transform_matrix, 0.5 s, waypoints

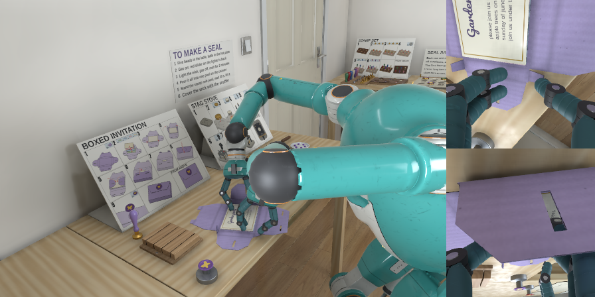R 451 -138 26, 7 46 -89, -95 29 8, 24, tips 0 -21 146, 12 20 146, -12 20 147. L 419 -10 33, 30 -9 -95, -91 27 -31, 31, tips 0 25 145, 12 -23 147, -12 -23 147. Base. Camera 503 808 607, -2 -93 -37, -100 5 -7
right matrix: -0.295 -0.953 0.066 0.451 -0.839 0.291 0.459 -0.138 -0.457 0.079 -0.886 0.026; gripper: 0.024; thumb: 0.000 -0.021 0.146; index: 0.012 0.020 0.146; middle: -0.012 0.020 0.147
left matrix: -0.281 -0.912 0.298 0.419 -0.960 0.267 -0.087 -0.010 0.000 -0.310 -0.951 0.033; gripper: 0.031; thumb: 0.000 0.025 0.145; index: 0.012 -0.023 0.147; middle: -0.012 -0.023 0.147
base: 0.000 0.000 0.000

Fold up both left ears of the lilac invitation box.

right matrix: -0.291 -0.954 0.073 0.451 -0.844 0.292 0.449 -0.141 -0.450 0.069 -0.890 0.012; gripper: 0.026; index: 0.012 0.025 0.150; middle: -0.012 0.020 0.146
left matrix: -0.281 -0.912 0.298 0.434 -0.960 0.267 -0.087 -0.014 0.000 -0.311 -0.951 0.040; gripper: 0.027; thumb: 0.000 0.021 0.144; index: 0.012 -0.023 0.146; middle: -0.012 -0.024 0.147
